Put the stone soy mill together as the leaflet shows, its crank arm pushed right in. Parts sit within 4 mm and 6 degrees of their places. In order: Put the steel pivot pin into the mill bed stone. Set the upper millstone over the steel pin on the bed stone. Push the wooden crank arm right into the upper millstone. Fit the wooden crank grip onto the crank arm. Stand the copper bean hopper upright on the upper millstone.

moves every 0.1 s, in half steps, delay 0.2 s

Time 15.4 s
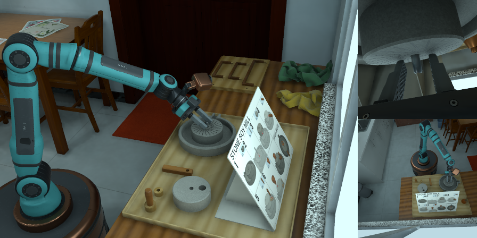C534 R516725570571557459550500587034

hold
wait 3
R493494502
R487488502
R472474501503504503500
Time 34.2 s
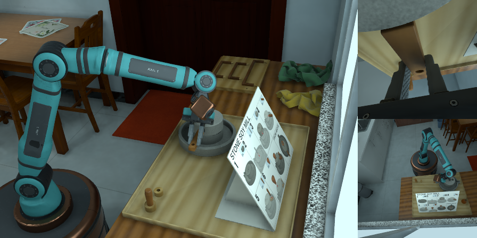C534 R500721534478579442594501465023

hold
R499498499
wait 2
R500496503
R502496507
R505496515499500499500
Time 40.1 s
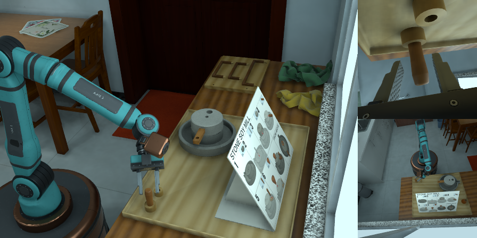C534 R460732481504558419600500505038

R501516473
R500510483
R498502493
hold
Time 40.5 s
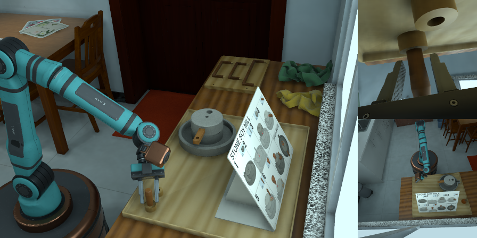C534 R461735475504558419600500505038

hold
R499498501500500500462
hold
hold
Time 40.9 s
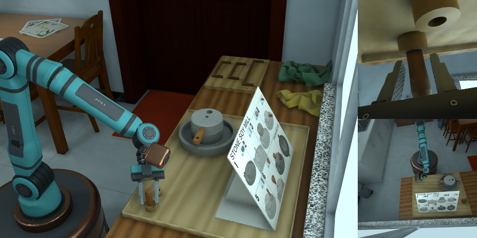C534 R460735475504558419600500505036

R499498499
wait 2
R499494501
R499486501
R499472501
R499460501
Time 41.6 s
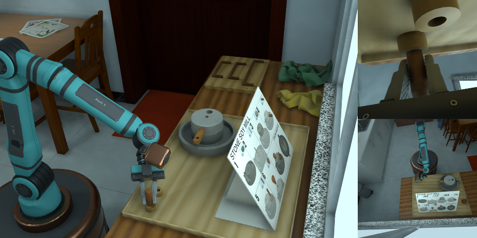C534 R461735475504558419600500505023

R503444506499498499500
R507434513499496499500
R519428529500492500500
R529428547500490500500
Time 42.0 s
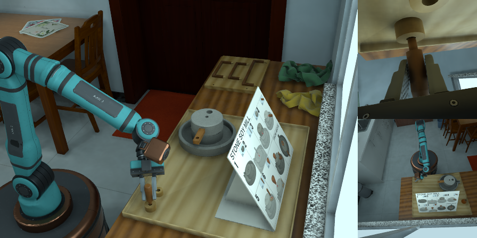C534 R461729475504558419600500505023

R546432568500486500500
R556438584500482500500
R563446593499480501500
R567452597500480500500
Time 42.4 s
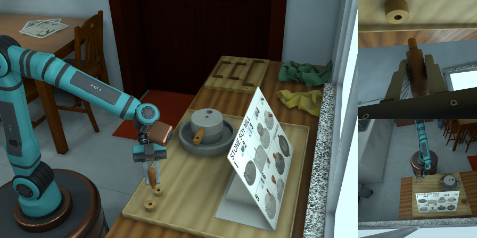C534 R467716485510558419599500512023

R569460602500480500500
R570464603500480500500
R570470603500480500500
R570472603501480501500
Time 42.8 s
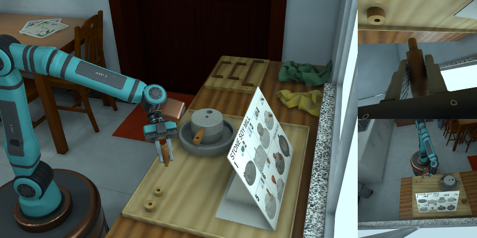C534 R480708502519558421597501524023

R570478606501480501500
R569484604500480500500
R566498599500482500500
R559510589500484500500
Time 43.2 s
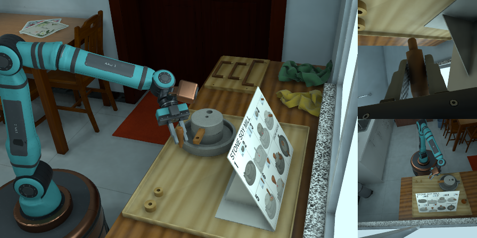C534 R493703521528558424593502536023

R548522571500486500500
R535528550500488500500
R518524528
R506518511
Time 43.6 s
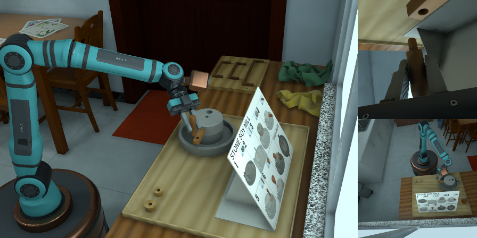C534 R503706536535558426589503545023

R500508503
hold
hold
hold
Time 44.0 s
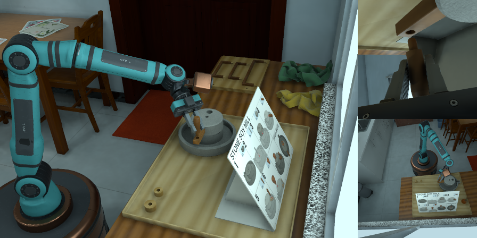C534 R505709539537558427588503547023

R496500499506500497500
R494504497507500496500
R496512496507500496500
R496520496504500496500
R497526497
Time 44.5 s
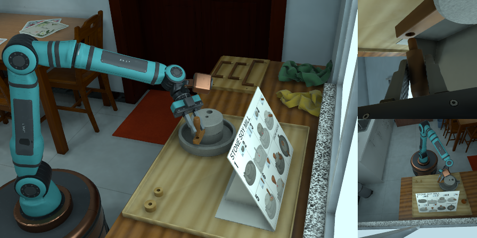C534 R505710538538559429588500547023

R497524500
R497518500
R497512500
hold
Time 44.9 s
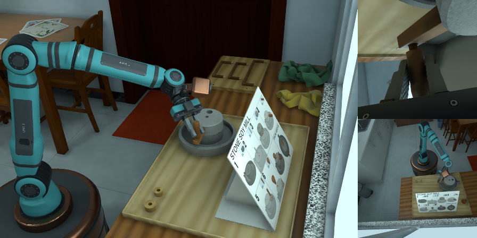C534 R505714538539560430588498547023

hold
hold
R499498499500500500523
hold
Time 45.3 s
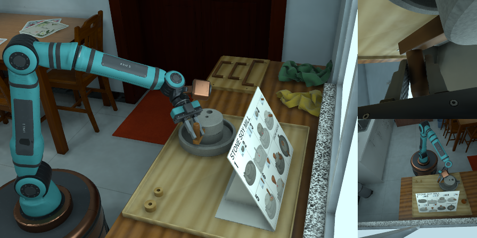C534 R505716538539559429588498547023

hold
hold
hold
hold
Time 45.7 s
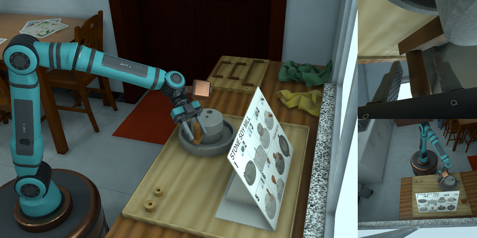C534 R505716538538559429588498547046

R496494504
R492488512
R485476524
R480462536503502500500
R480446553504506501500
R485434568504508501500
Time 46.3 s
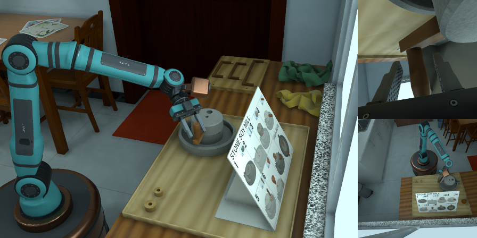C534 R503713542538560430589498546046

R501432583504512504500
R519438590506514503506
R546456591507516504500
R570474586507516504507
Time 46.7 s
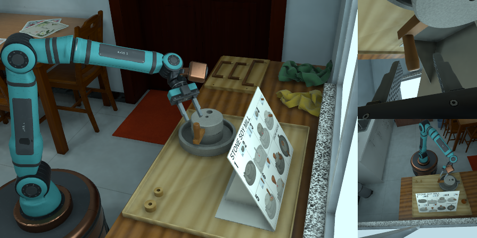C534 R503702556533562429591498541052

R590496577507516504500
R602512567507516504506
R609524557506516503500
R612532548507516501507
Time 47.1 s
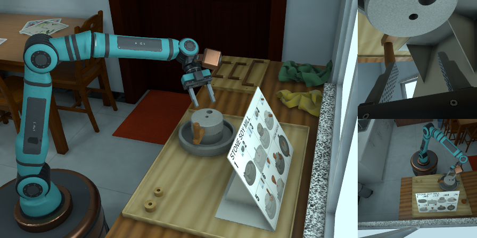C534 R518700570524566429595499531065

R613538544507516501500
R613542538507516501506
R614546534507516501500
R614548531507516501504
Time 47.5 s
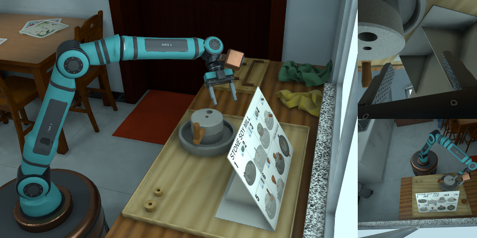C534 R539707579516570430598499521078

R612550530507516501500
R612552527507514501500
R607554521507514501500
R601556519506514500500
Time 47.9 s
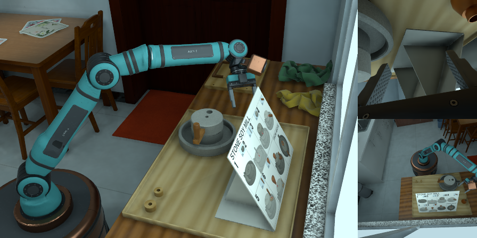C534 R557715584509573432599500512082

R589556513506514500500
R582556509506512500500
R562546501503510500500
R542534499503506500500
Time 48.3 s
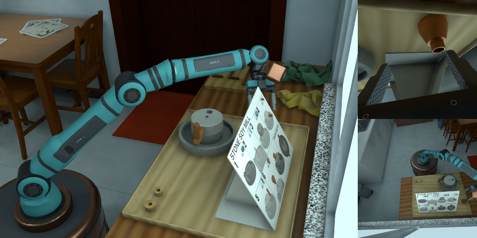C534 R575725587502576435600500503082

R518516498
R504502498500502500500
hold
hold
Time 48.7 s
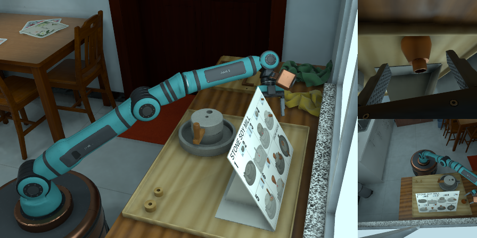C534 R583731587500577436600500500082

hold
hold
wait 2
R494498497
hold
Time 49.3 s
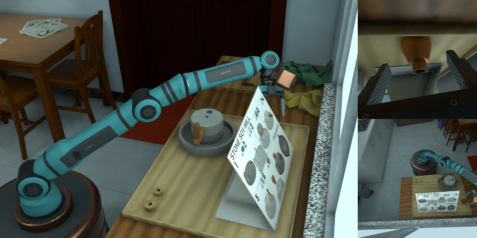C534 R583731587499577436600501499082

R494496497
hold
hold
R497500494
R497506489501500499496
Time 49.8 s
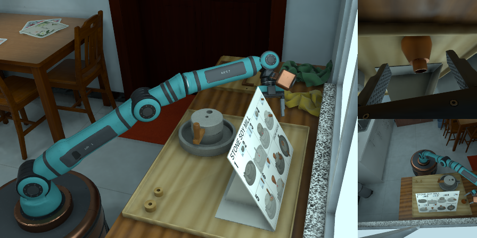C534 R583732587499577436600501499082

R497516480
R495524476500500500490
R496530472
R496532472500500500497
